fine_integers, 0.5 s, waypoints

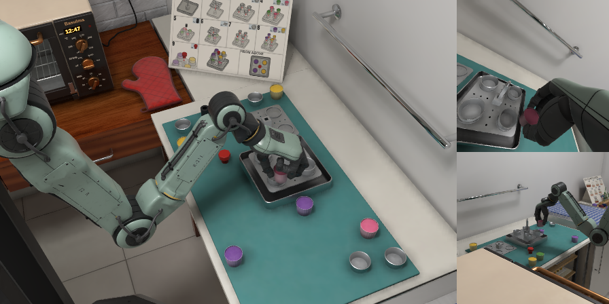R 570 149 931, 0 -1 -100, 100 -6 0, 30, tips 20 32 148, 31 81 150, 8 79 149, -13 50 69. Camera 385 -657 1866, 5 69 -72, 99 -13 -6
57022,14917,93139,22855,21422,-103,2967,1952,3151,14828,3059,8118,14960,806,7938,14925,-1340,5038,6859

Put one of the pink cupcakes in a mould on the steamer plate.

56809,18669,92505,20965,23344,-74,1328,2035,3788,14672,3028,7673,14862,807,7632,14842,-1338,5079,6777
